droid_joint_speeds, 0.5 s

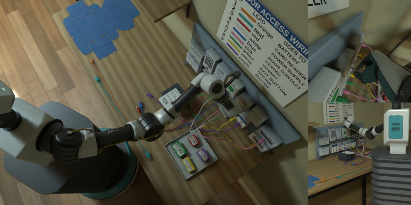R joints 50 36 53 -17 -90 102, 511 -673 196, 35 -20 -91, -51 -86 -1, 1, tips 19 35 124, 16 57 125, 7 45 63, -10 43 56, -22 42 51. Torso joints 387. Base. Camera 44 -552 1216, 30 21 -93, 47 -88 -5

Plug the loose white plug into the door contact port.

[-0.10, 0.03, 0.17, 0.06, -0.09, 0.01, 1.00, -0.019, -0.035, 0.019, -0.006, 0.024, 0.014, 0.000, 0.000, 0.000, 0.000, 0.000, 0.000, 0.000, 0.000, 0.000, 0.000, 0.000, 0.000, 0.000]
